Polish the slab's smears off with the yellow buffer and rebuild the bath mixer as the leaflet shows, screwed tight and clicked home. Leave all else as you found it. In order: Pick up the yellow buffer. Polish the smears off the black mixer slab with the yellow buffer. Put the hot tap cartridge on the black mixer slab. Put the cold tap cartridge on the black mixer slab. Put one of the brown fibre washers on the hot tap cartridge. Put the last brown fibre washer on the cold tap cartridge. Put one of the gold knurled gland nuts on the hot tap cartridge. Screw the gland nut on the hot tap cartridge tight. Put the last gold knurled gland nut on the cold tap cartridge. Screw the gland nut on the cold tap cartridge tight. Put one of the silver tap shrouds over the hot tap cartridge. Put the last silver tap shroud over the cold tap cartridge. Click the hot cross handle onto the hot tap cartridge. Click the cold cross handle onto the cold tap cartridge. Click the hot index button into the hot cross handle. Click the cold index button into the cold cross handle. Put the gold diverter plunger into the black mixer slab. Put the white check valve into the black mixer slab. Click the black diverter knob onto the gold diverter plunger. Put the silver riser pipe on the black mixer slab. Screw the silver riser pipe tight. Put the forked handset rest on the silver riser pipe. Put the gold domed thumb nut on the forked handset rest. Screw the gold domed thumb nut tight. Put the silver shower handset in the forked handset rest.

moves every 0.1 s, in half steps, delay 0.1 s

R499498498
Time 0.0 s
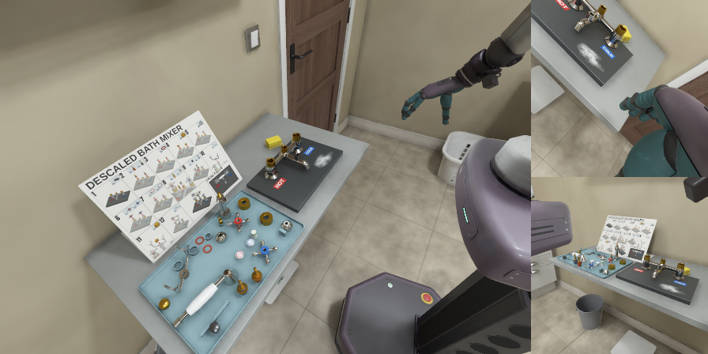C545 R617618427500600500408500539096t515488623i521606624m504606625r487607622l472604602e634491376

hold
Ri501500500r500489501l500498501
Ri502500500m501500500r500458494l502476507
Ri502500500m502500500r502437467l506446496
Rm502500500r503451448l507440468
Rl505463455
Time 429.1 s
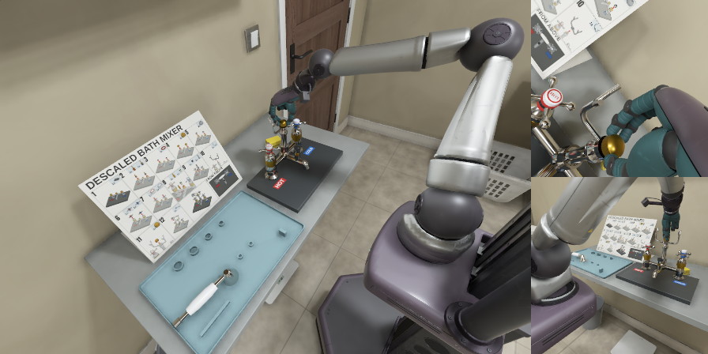C545 R502618435501599514407496536018t513530624i524562625m506563625r490540559l479540553e606548385

R498496499502622501500e368440405
R500496500502630501500m500489496r499501499l500501499
R499496502503630500500t504514496i498493498m500492497
R498496499504598498500t500505499i499497499m500497499r500501500e421514517
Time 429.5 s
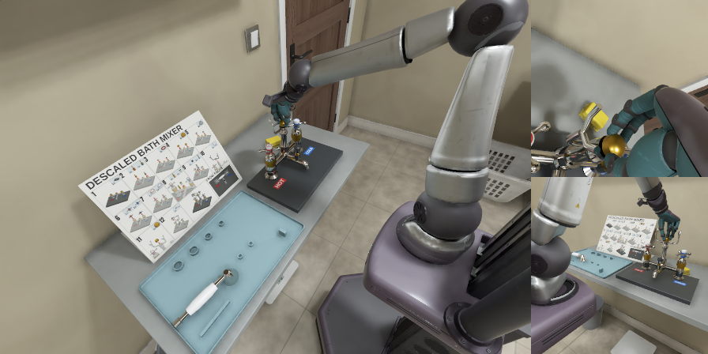C545 R502618435510599509453496588017t514531624i524562625m506563625r490541557l478541551e584534367

R500496497504554498500t498499500i500501500m500501500r501499501l500499501
Rt499497500i500503500m500503500
Rt500496500i500503500m500503500
hold
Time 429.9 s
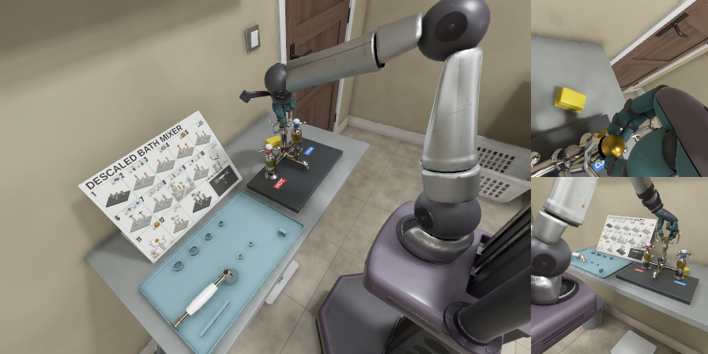C545 R501618435513599506494495600022t513529624i524564626m506566626r491541557l478541552e575536369

Rt500499500
hold
R501498498500492500500
R501500498500454500500
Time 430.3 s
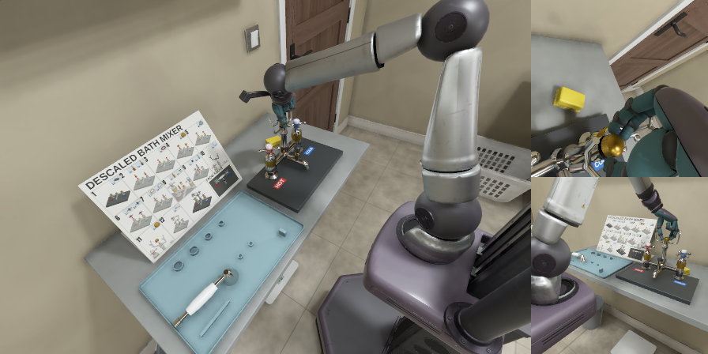C545 R501618435514599506494495600026t513526624i524566626m506568626r491541558l478541552e574536369

R504500498500410500500e572484480
R508500496500382500500
R508500496500378500500t501500500i500502500r500500501l501500501e608510523
R506500499499380502500m500501500r499500503l501499503e623542570
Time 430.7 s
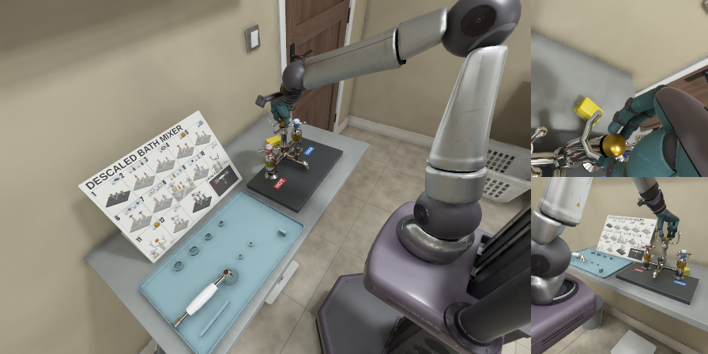C545 R502618434510599511448496585026t513526624i524567626m506568626r491541558l478541552e583534367

R504498501500382503500
R506494502499382504500t502504501i500494500m500499500r500499507l500499507e642630643
R508490503501382506500l500499505
R508490503499380504500t501505500i500494499r500500504
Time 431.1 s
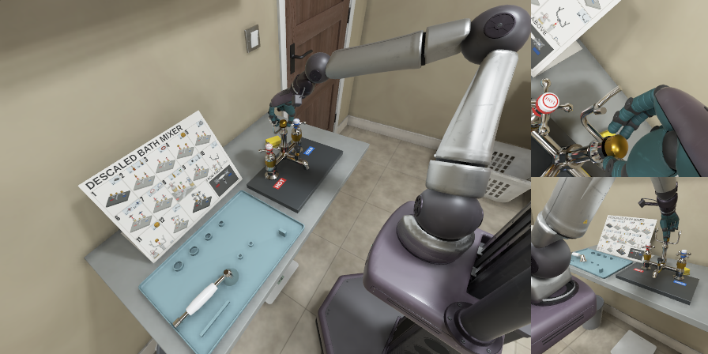C545 R502619434502599514405497532024t514528625i524565626m506568626r490540564l479539558e604545382

R506494505499404504500t500500499i500494500
R504498501500440503500t500506498i499497499m500497499
Rt500514497i498493498m500493498r500500498l501501498
Rt501521494i498490496m500491496r500500497
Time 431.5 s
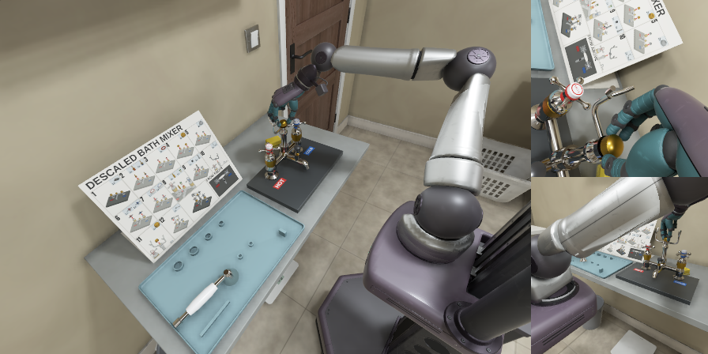C545 R502618435493599513402495483021t516529624i524563626m506566625r490540566l478539559e614569401

Rt501521494i498488496m500492497r500500497l501500497
Rt501520493i498487495m500491496r500500497l500500498
R500498497498508499500t501514496i498490497m500494498r500500497l500500498e501498498
R497498498500544500500r500500497l500500498
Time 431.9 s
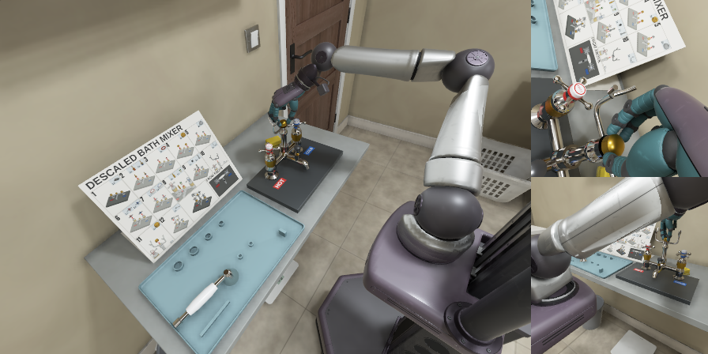C545 R502618435492599513402495482018t515531624i524562626m506564625r490540562l479540556e614570402

R497498498500584500500r500500497l501501498
R495500496500610500500i498491497l500501498
R495502496500620500500t502515495m500495498r500501498l500501498
R497502498502620501500e363354343
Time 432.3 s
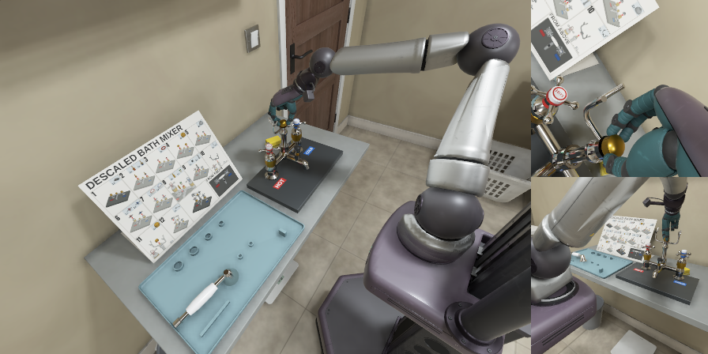C545 R502618435500599514404496527018t514530625i524562625m506564625r490540559l479541553e610555391

R498500499502620501500t504518495m500494498r500501498l500501498
R499498502503620502500t505520494i498491497m499493497e375444410
R499496502502626501500t506521493i498490497m499491497r499501499
R499496502502630501500t504517495i499492498m500493498
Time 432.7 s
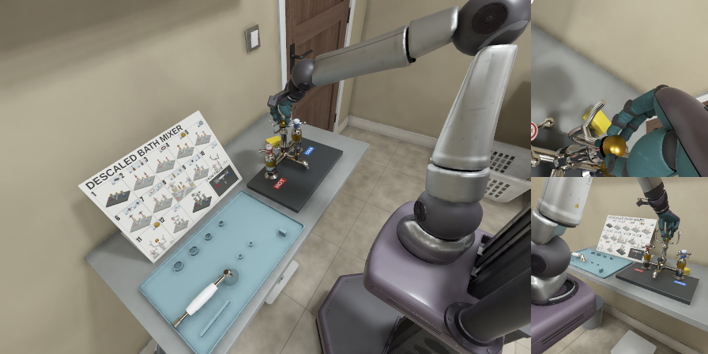C545 R501618435509599511444496583018t513531624i524561625m506565625r490541557l478542551e588535368

R499496502503600500500t501506498i500496499m500497499r500501500
R500498500504558498500t499499500i500500499m501501500r501499500
Rt499497500i499503500m500503500
R502498497t500497500i499504500m500504500
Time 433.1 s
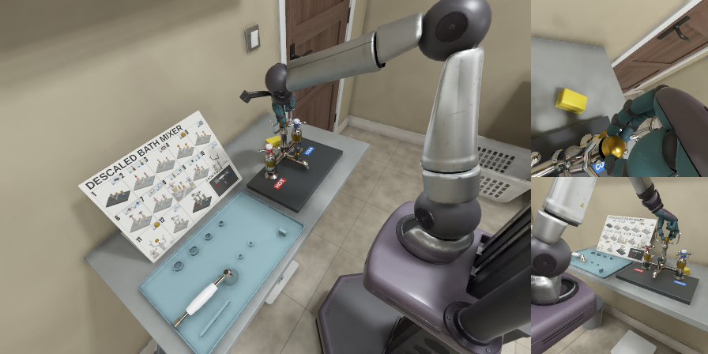C545 R501618435513599507493494600021t513529624i525562625m506566625r491541557l478542551e574535368

Ri500503500
Rm500500499
Rm500498500
R501500498499494502500t501499500i500502500m500499500r500499502l500500503
R504500498499458502500t502499500r499500505l500499503e536492493
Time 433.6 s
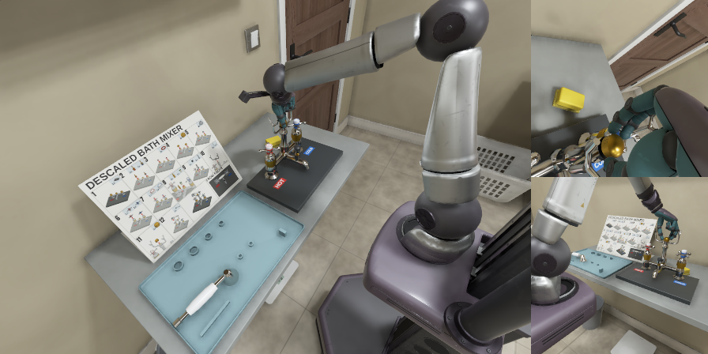C545 R501618435514599506494494600026t513526624i524566625m506568625r491541556l478542551e573536368

R505500496498412499500
R508500496500384500500r500500503l500500502
R507500498500378500500r500500502l500500502e603506517
R504500498502380501500r500500502
